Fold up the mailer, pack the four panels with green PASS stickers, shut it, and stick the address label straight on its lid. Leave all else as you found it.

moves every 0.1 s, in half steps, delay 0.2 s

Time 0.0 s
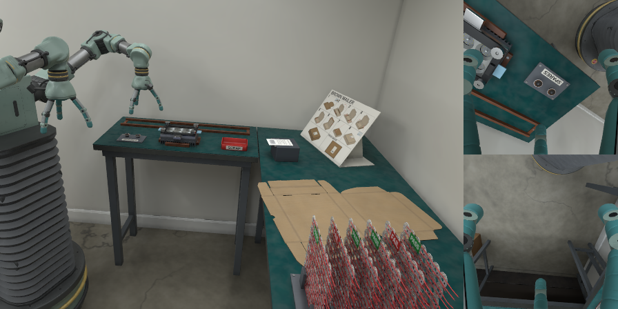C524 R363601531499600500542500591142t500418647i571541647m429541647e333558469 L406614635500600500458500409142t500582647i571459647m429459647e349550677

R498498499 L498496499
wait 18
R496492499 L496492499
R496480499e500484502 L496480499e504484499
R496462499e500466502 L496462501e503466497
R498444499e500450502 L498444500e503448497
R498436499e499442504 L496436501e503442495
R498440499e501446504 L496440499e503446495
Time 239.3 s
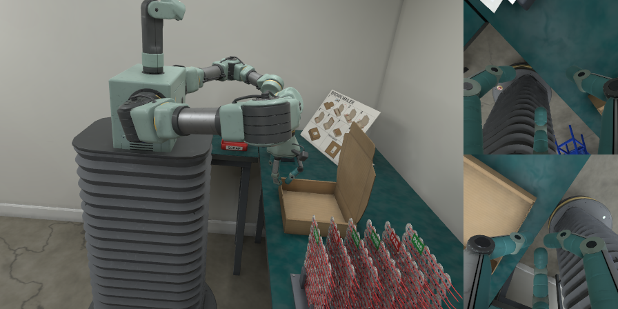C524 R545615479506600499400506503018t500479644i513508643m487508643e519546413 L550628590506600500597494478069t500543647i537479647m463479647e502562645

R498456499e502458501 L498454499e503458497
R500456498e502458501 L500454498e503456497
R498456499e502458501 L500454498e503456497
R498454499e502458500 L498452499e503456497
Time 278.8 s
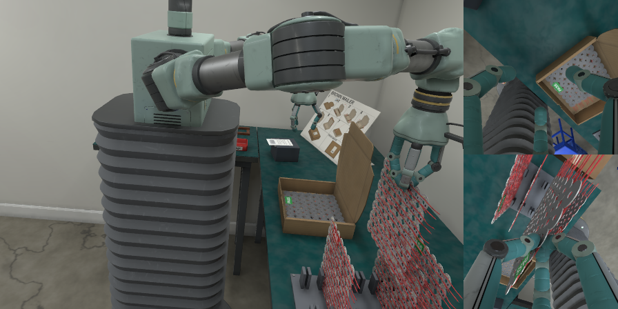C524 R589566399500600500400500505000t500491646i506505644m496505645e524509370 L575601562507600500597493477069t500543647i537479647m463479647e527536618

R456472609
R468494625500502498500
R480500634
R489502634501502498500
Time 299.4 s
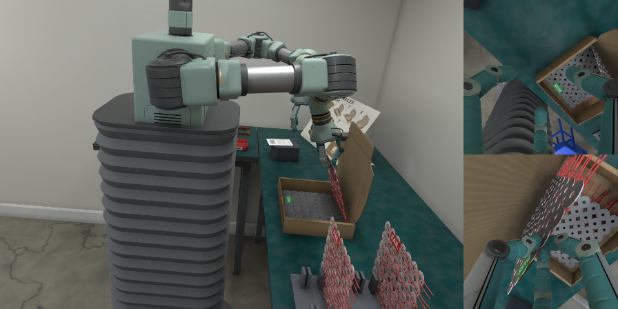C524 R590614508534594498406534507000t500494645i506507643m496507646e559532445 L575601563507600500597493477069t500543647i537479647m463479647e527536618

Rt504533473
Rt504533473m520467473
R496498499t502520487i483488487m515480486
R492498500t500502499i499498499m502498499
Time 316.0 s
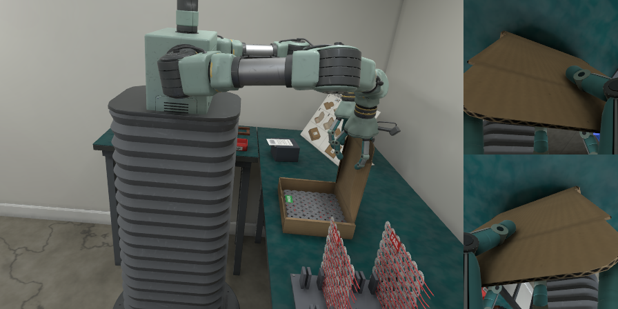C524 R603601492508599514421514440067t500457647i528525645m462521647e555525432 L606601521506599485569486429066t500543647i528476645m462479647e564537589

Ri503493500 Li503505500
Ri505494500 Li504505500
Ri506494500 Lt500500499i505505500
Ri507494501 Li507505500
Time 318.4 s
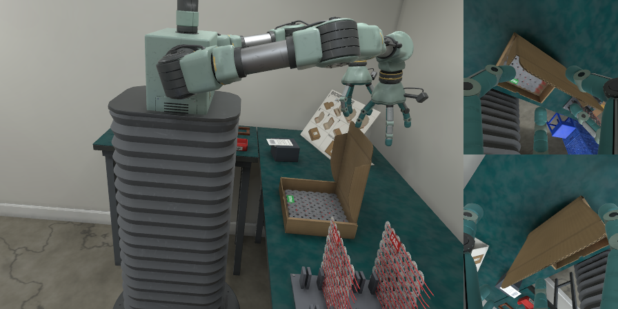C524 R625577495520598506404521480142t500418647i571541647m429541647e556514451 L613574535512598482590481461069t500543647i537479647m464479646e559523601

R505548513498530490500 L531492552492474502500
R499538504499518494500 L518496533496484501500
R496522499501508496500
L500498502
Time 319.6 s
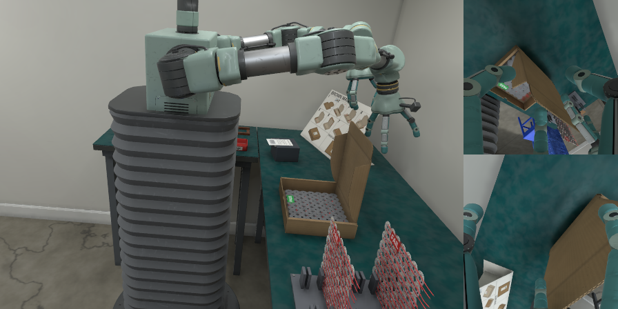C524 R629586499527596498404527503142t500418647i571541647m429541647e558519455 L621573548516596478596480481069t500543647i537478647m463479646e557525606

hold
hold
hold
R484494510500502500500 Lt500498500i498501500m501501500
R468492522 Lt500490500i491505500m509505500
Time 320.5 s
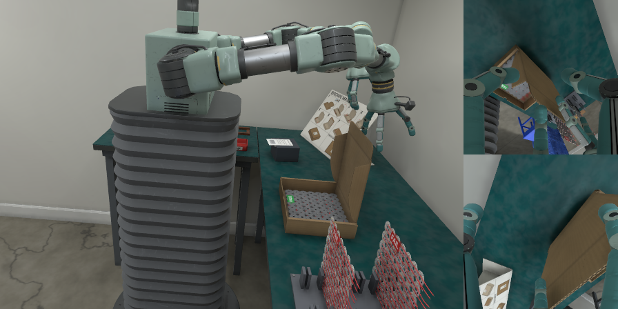C524 R623585503527596498404527505142t500418647i571541647m429541647e557516454 L621573548516596478596480481055t500536646i531482646m469482646e557525606

R396516510502500508500m500500499 L503522495501496498500t500496500i494504499m506503499
R395524500502500508500 L508542490503492497500t500501501i502499501m498499501
R399532497500500508500 L513572487507488496500
R399536499500500508500 L516594482509486496500t500503501
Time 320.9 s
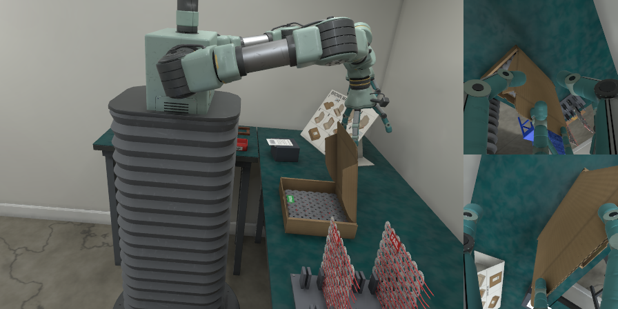C524 R606587508524597498403524506142t500418647i571540647m430540647e556513449 L622575548517596478596479482037t500528646i522487645m477487645e558527605

R402544501500500510500m499502500 L520606479509486496500
R404552502e504520491 L520610479509486496500
R410560503500500508500i501502500 L516610474509488496500
R415566504500500508500i501502500 L511608467509492494500
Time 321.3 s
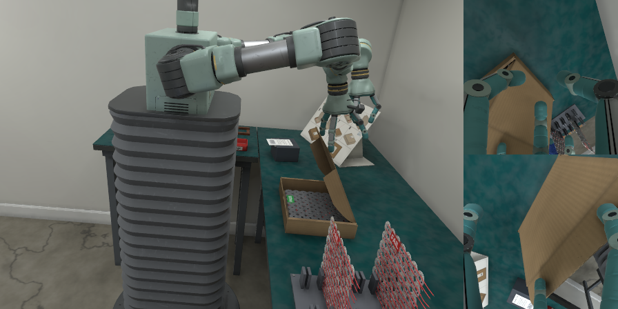C524 R589594508520598498402520506142t500418647i570540647m429540647e556515445 L625591545520597485597478489045t500531647i526485647m473485646e561536600

R423568504i501502499m500502499 L505604452507494494500
R429572503501500506500 L500598440507496494500
R436574501501500504500 L495596433507494496500
R442578499501500506500 L492592430507496496500
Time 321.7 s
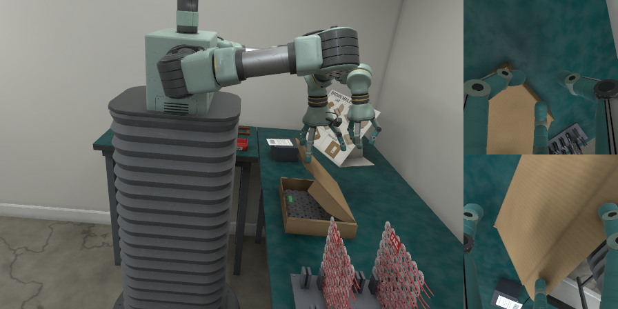C524 R575605509516599498401516506142t500418647i571541647m429541647e557521446 L628611539523597491597476493045t500531647i527485647m473485646e563547591

R449576502i500501500 L490594431507496496500
R457572502501500504500 L489594435
R466564502 L489588447503498497500
R473558500500500502500i499501500m500500501 L493578461503500497500
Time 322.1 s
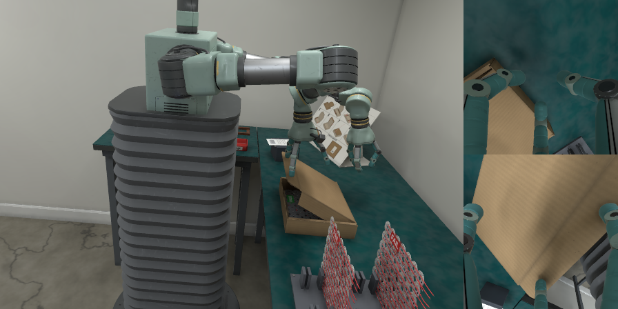C524 R565619510513599499401513506142t500418647i572541646m429542646e559531448 L627628527525597496597475494045t500531647i527485647m473485646e564557578

R478554501500500502500m500499501 L495570468
R480552501 L495566472
R484544502500500502500m501499500 L494554477502500500500
R488532501 L494540485
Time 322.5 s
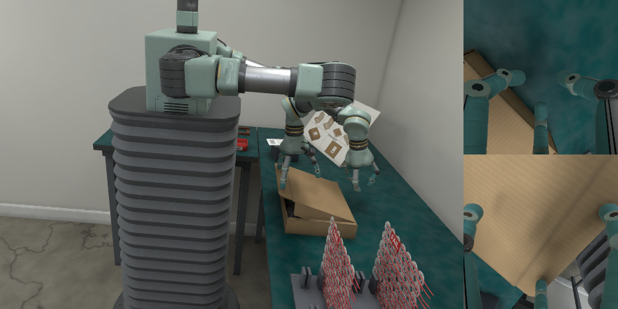C524 R561630510511599499401511507142t500418647i571542646m428541647e560540449 L626643519526597497596474494045t500531647i527485647m473485646e562566567

R494518499i499500500m501500500 L494520493
L496508499
hold
hold
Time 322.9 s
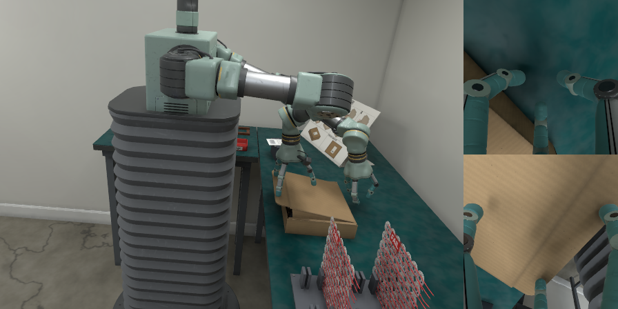C524 R559636510511599499401511506142t500418647i571542646m429541647e560543450 L626650517526597498596474494045t500531647i527485647m473485646e560570562

Ri500499500
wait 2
R499498502
Rm500501500 L497494503
hold
R499498502
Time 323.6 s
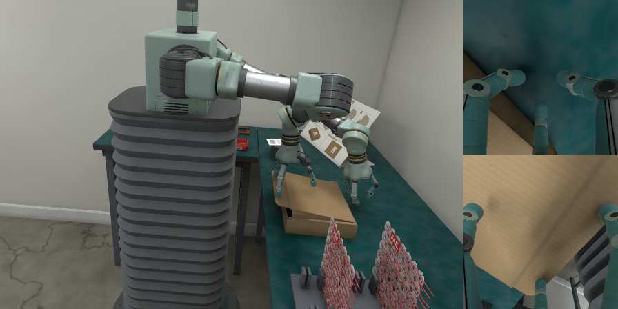C524 R559636510511599499401511507142t500418647i571541646m429541647e560544450 L626650517526597498596474494045t500531647i527485647m473485646e560569562

hold
hold
hold
R494508501500500498500m499499500 L489502505
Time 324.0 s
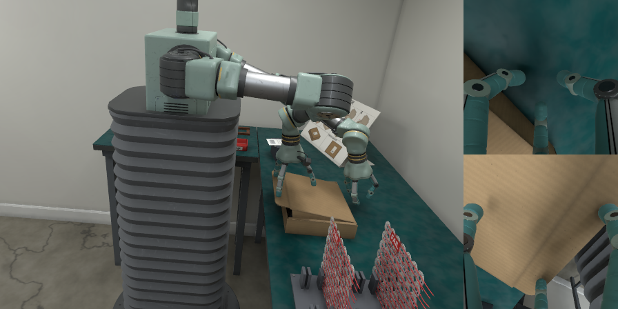C524 R559636510511599499401511507142t500418647i571541646m429542647e560544450 L626650517526597498596474494045t500531647i527485647m473485646e560569562

R490518502499500494500e501510514 L483508506
R488532501498498492500 L477512507
R486536503499498488500 L477510506
R488540501499498488500 L479506505
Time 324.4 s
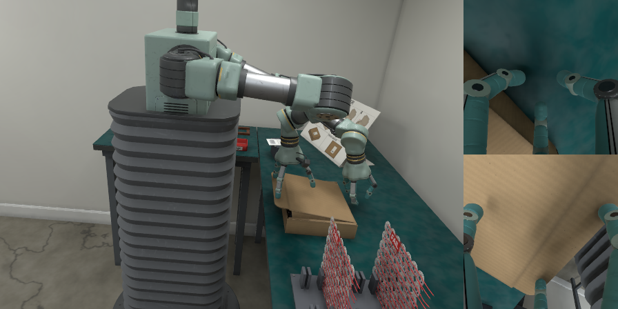C524 R558639510513599499401513506142t500418647i571541646m428540647e560545452 L624651517526597498596474494045t500531647i527485647m473485646e560570564

R490538500499500488500m501501500 L484502502
R494536499499500488500 L488498501
R492534500499500486500
R489534498499500486500
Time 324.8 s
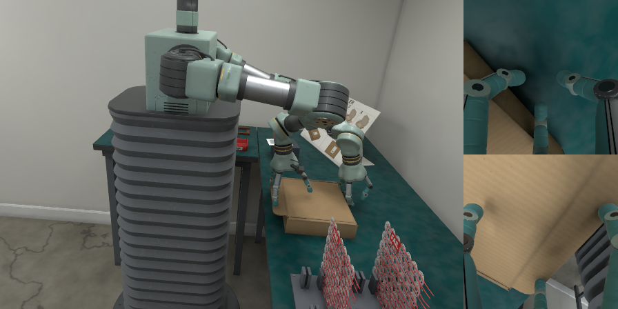C524 R557645511520598499402520506142t500418647i571541646m428541646e560550454 L622652518526597498596474494045t500531647i527485647m473485646e560571567

R487534499499500486500i499501501 L496498501
R487532499499500486500m502502500 L496498501
R487528499499500486500i497501502
R489522498499500488500i496500502m504501501
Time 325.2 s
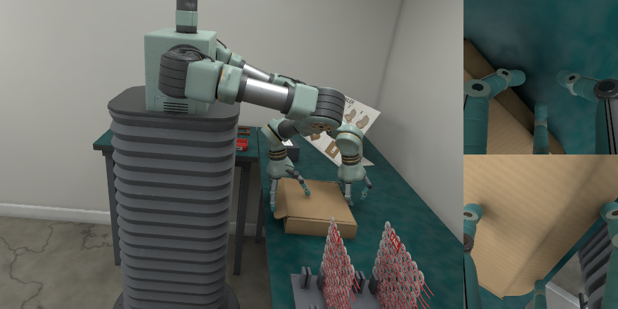C524 R556650511527596498404527506142t500418647i574541645m427541646e559555457 L621653518526597498596474494045t500531647i527485647m473485646e560571567

R494512499500500490500i496497502m503498501
R500502500i497497502 L496496501
R506494499t500504501i497497502m501498501
R512482497i498497501m500498501e503482495 L494496501
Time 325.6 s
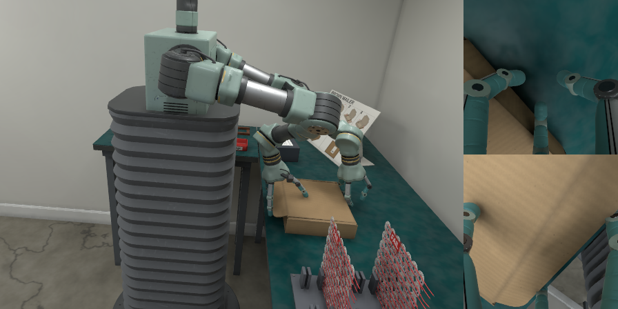C524 R554653511533595498406533506142t500415646i571543646m430542646e559558460 L621653518526597498596474494045t500531647i527485647m473485646e560571567

R514474499t500504501i498496501e505472495
R516466498t500503501i498495501
R514464499t500501501i499494502m501496502 L494498499
R516464498t500499500m501495502 Li500498500m500497501
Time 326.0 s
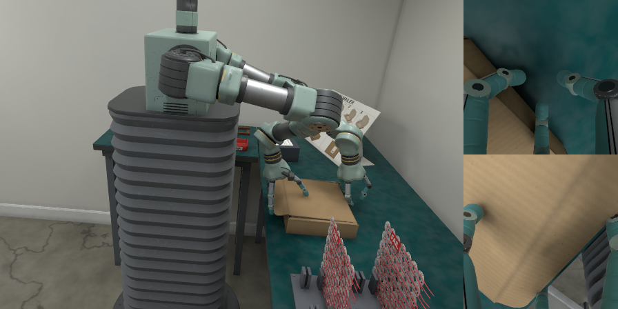C524 R556650511532595498406532505142t500419647i570544646m429544646e560554460 L621652518526597498596474494045t500531647i527486646m473487646e560571568

R518466500i499493502m501494502 Li500497500m500496501
R524466498i498492502m501493502 Lm500495501
R529468499i498491502m502492502 Li500496500m501494500
R533476498i498491502m502491502
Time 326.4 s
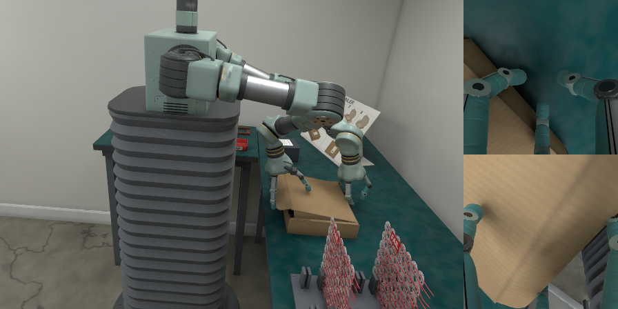C524 R557644511532595498405532505142t500419647i571544646m429545646e560550458 L621652519526596498596474494044t500531647i527487646m473488647e560571568

R539484499i498490502m502490502 Li500495500m500492500
R543490498m501490502 Li500494501
R541494499i498491502m501490502 Lm500491501
R533498498499502504500 Li500494501m499491501
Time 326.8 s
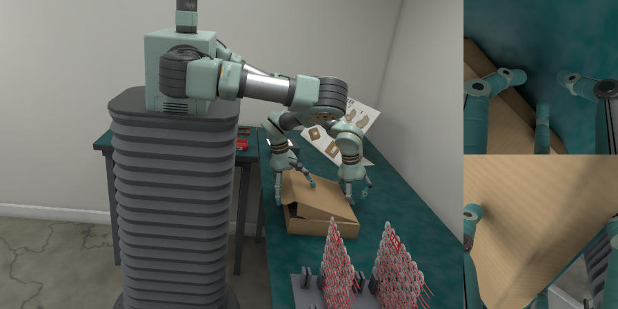C524 R562641510532595498405532505142t500418647i571540646m430541646e560547456 L622652519526596498596474494044t500531647i527486646m474488646e560570568

R526502498500502508500 Lm499491501
R518500500500502508500m500495501 Li500495500
R510500500i499498501m500496501 Lm499491500
R506498501500500502500i500499501m500497501
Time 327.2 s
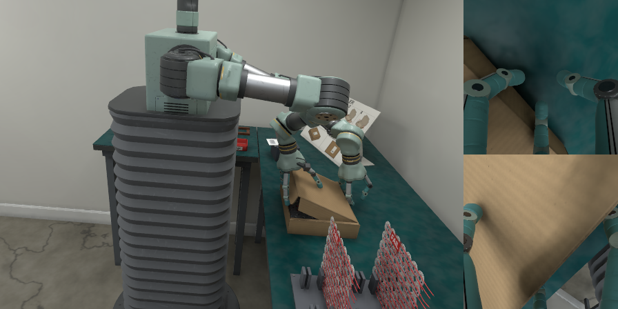C524 R566642510529596498404529505142t500417646i570537647m430538647e560547454 L622652519526597498596474494045t500531647i527485647m473486647e560570568

R504498499i500500501m500498501 Lm499491500
Rt500502501i499500501
Ri499500501m500498501 Li500496500
R502498500499502504500 Lm499491501
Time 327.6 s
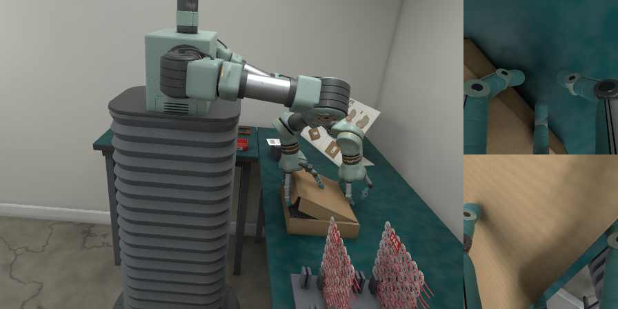C524 R567642510528596498404528505142t500417646i571539647m428539647e560547454 L622652519526597498596474494045t500531647i527484647m474485646e560570568

R504502499500502508500t500503501i498500500m501498500
R506506501500502516500 Lm499490501
R506510499502502526500m502497500 Li500496500
R504512499501500531500t500505502
R504510499503502530500t500507503e498512490
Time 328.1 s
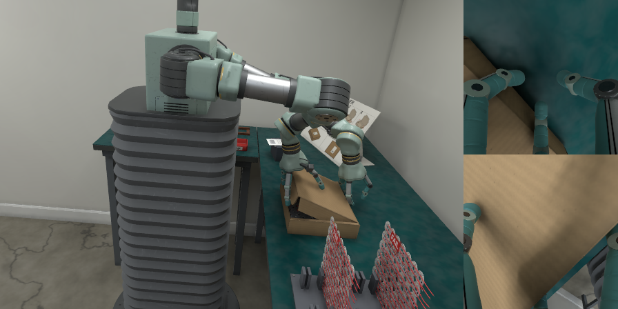C524 R567642510524597498403524505142t500415645i570541647m430541647e560547453 L622652519526596498596474495046t500531647i527484647m473485647e560570568

R504510499502500524500t500509504i501498500m499495501 Lm499490500
Rt500508503 L487502497
Rt500508503
Ri501497500m499494501 Lm499490500
